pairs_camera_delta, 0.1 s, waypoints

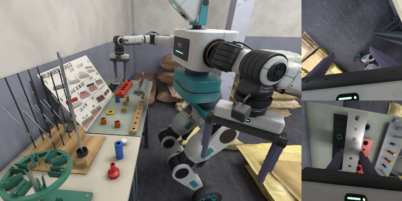R -229 -183 1197, -4 89 45, 100 7 -5, 56. L 212 168 418, -1 90 44, -83 -25 49, 128. Base. Camera 450, 1 -90 -44

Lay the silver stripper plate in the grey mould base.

R: position x=+48 y=-16 z=-12 rotation rx=+0.0 ry=-0.5 rz=-0.5 grip=-10 | L: position x=+1 y=+0 z=+0 rotation rx=+0.4 ry=+0.5 rz=+0.4 | base forward=+0 left=+0 turn_left=+0.0
